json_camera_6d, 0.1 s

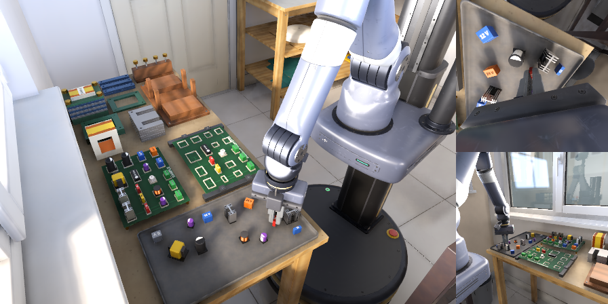R 112 154 773, 1 75 66, 93 24 -29, 6. Base. Camera 655, -2 -75 -66
{"arm": {"position": [0.112, 0.154, 0.773], "rotation": [0.372, -0.615, 0.696, 0.928, 0.235, -0.289], "gripper": 0.006}, "base": [0.000, 0.000, 0.000]}

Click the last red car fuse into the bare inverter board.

{"arm": {"position": [0.111, 0.144, 0.767], "rotation": [0.364, -0.617, 0.698, 0.931, 0.230, -0.283], "gripper": 0.000}, "base": [0.000, 0.000, 0.000]}
